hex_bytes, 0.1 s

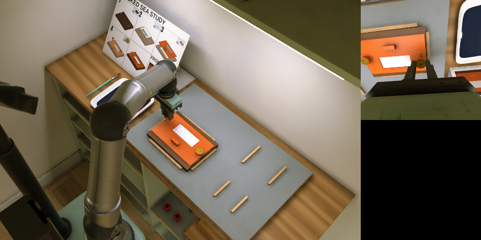R -48 1108 880, 1 100 0, -68 0 74, 25. Base. Camera 1203, 0 79 61, 100 0 0

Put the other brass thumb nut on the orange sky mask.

82280A82F7F5800771DCB800800800
